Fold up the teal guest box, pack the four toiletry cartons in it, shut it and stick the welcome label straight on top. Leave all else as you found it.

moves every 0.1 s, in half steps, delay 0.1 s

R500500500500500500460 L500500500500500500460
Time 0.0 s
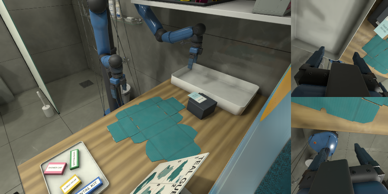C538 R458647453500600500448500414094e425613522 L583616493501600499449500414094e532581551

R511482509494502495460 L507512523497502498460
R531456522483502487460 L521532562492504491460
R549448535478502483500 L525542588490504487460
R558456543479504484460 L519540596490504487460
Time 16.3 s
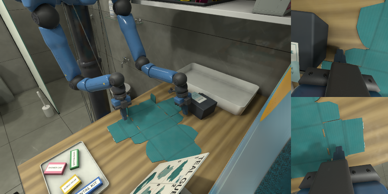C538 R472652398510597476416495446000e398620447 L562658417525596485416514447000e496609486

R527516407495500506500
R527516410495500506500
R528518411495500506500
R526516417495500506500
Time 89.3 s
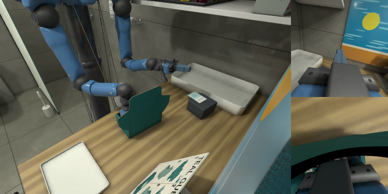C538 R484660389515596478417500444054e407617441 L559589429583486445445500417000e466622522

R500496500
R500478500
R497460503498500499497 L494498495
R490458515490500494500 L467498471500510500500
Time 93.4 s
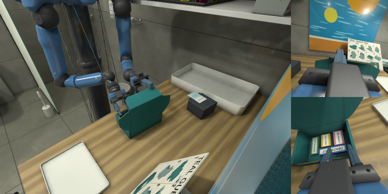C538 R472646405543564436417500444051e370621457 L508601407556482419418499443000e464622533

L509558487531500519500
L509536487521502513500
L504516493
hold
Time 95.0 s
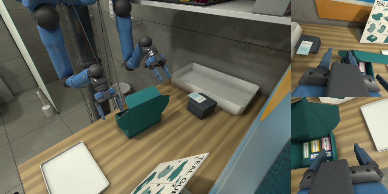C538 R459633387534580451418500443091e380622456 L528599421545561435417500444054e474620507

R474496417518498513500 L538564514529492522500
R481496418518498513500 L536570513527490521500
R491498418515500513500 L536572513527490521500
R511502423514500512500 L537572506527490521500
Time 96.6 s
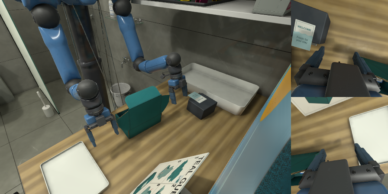C538 R457633353520594472419500441094e403615426 L550633420523594475426500433094e491612490

R500500503
hold
hold
R508500506 L483500496
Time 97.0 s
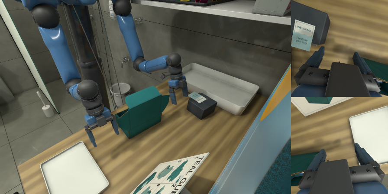C538 R457633353520594472419500441094e403615426 L551633419523594475426500433094e492612490

R512500513500498500500 L468500491
L471498497
R500498503 L478496505
L476498513500504500500
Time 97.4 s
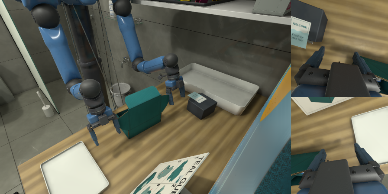C538 R459633354520594472420500440093e403615427 L546633419523594475426500433093e489613491

L470500517500508500500
L456500515500512500500
L441500508500512500500
L430498490500510500500
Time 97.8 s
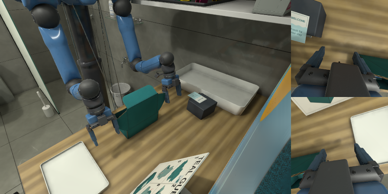C538 R458633354520594472419500441091e403615427 L540633423522594474423500436092e486615495

L430498480500506500500
R502500501 L450500481
L481500489
L528500508
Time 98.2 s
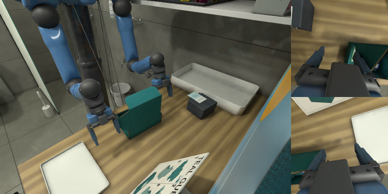C538 R459633355521594472420500440094e403615427 L527633420521594472420500440094e480617496

L566498522
L580498511
L574496487
L544480458
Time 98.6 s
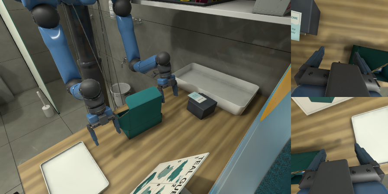C538 R459633355521594472420500440094e403615427 L538633422520594472420500440094e485615495

L508466441
L476474451
L458490472
L457498489
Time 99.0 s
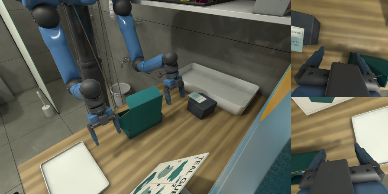C538 R459634354520594472420500440094e403615427 L541628411520594473420500440094e490610486

R499498504500502500500 L466500497
R495498515500512500500 L481500497
R489498525500520500500
R487498534500518500500
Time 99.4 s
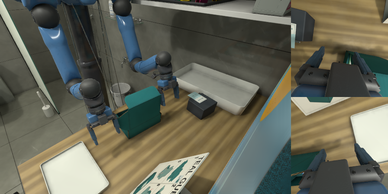C538 R458633356519594471416500446093e402616429 L534628410520594472420500440093e487611486

R488498542500510500500
R497498553500500500500
R512500560500492500500
R532498561500490500500
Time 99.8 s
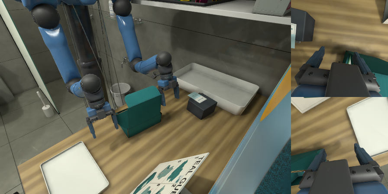C538 R456633366517594470413500450093e399618436 L535628410520594472420499440093e487611486

R540498555500492500500
R533500539
R518500516 L502500501
R483500480 L510498503
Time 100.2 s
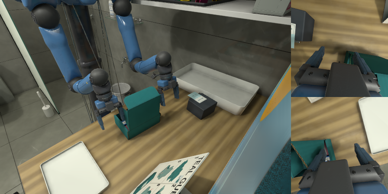C538 R462633375518594471416499446094e400619439 L534628410520594472420500440094e487611486

R455498448 L520498504
R463500429 L526500504
R488498424 L525500505
R524480444 L516500503
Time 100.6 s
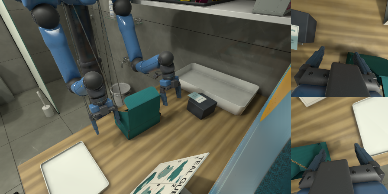C538 R456633366519594471416500446094e400618435 L538628410520594472420500440094e489611486

R550464469 L509500502
R537474487 L503500503
R511490499
hold
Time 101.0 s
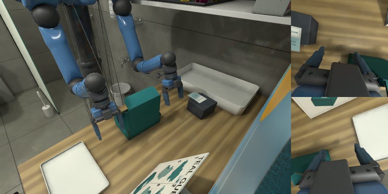C538 R463629357518594471416500446094e407613426 L541628411520594472420500440094e490610486

hold
hold
hold
hold
